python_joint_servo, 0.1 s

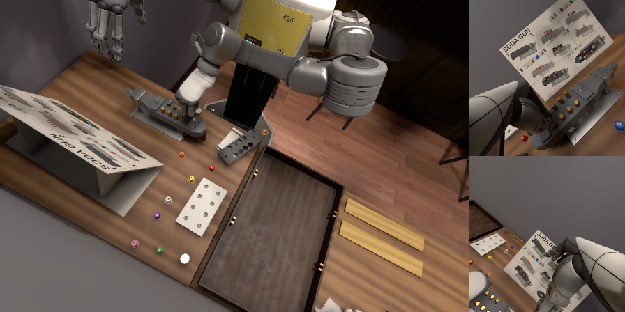R joints 89 81 -42 109 -91 98 -130, 514 -258 374, 0 0 -100, 100 0 0, 104, tips 9 -10 133, 25 112 135, 7 113 135, -11 113 131. L joints 108 25 -93 129 59 -79 119, 463 -143 125, 0 0 -100, -96 27 0, 0, tips 17 -44 135, 18 -55 136, 6 -47 78, -11 -44 69. Torso joints 654. Base. Camera 882 40 766, -46 1 -89, -34 92 19
right.servo_j([1.562, 1.406, -0.730, 1.906, -1.587, 1.715, -2.270])
right.gripper.move(0.104)
right.move_thumb(0.009, -0.010, 0.133)
right.move_index(0.025, 0.112, 0.135)
right.move_middle(0.007, 0.113, 0.135)
right.move_ring(-0.011, 0.113, 0.131)
left.servo_j([1.892, 0.432, -1.619, 2.246, 1.029, -1.373, 2.074])
left.gripper.move(0.000)
left.move_thumb(0.017, -0.044, 0.135)
left.move_index(0.018, -0.055, 0.136)
left.move_middle(0.006, -0.047, 0.078)
left.move_ring(-0.011, -0.044, 0.069)
torso.move(0.654)
base.move(0.000, 0.000, 0.000)

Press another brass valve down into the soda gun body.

right.servo_j([1.561, 1.404, -0.732, 1.903, -1.589, 1.714, -2.272])
left.servo_j([1.868, 0.419, -1.641, 2.242, 0.996, -1.372, 2.085])
left.move_thumb(0.018, -0.055, 0.132)
left.move_index(0.019, -0.046, 0.132)
left.move_middle(0.006, -0.047, 0.076)
